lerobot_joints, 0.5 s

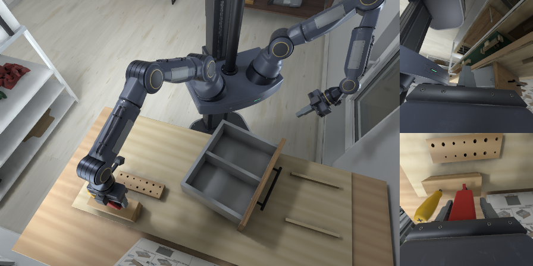R joints 46 41 -1 47 -13 69 -7, 459 -671 164, 11 -9 -99, 62 78 0, 65. L joints 49 34 38 116 -2 50 66, 350 174 107, -15 -65 -74, 97 -23 0, 0. Torso joints 560. Base. Camera 765 -458 988, -48 17 -86, 36 93 -2
{"right_j1.pos": 45.5, "right_j2.pos": 41.2, "right_j3.pos": -0.7, "right_j4.pos": 47.4, "right_j5.pos": -12.6, "right_j6.pos": 69.1, "right_j7.pos": -6.5, "right_grip.pos": 59, "left_j1.pos": 49.2, "left_j2.pos": 34.0, "left_j3.pos": 37.9, "left_j4.pos": 116.4, "left_j5.pos": -2.5, "left_j6.pos": 49.9, "left_j7.pos": 66.2, "left_grip.pos": 0, "t1.pos": 560.4, "forward.pos": 0.0, "left.pos": 0.0, "turn_left.pos": 0.0}

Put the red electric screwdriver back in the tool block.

{"right_j1.pos": 45.4, "right_j2.pos": 40.6, "right_j3.pos": -0.7, "right_j4.pos": 46.9, "right_j5.pos": -12.6, "right_j6.pos": 70.2, "right_j7.pos": -6.7, "right_grip.pos": 59, "left_j1.pos": 50.6, "left_j2.pos": 30.3, "left_j3.pos": 39.5, "left_j4.pos": 117.0, "left_j5.pos": -0.4, "left_j6.pos": 52.6, "left_j7.pos": 65.7, "left_grip.pos": 36, "t1.pos": 560.6, "forward.pos": 0.0, "left.pos": -0.1, "turn_left.pos": 0.0}
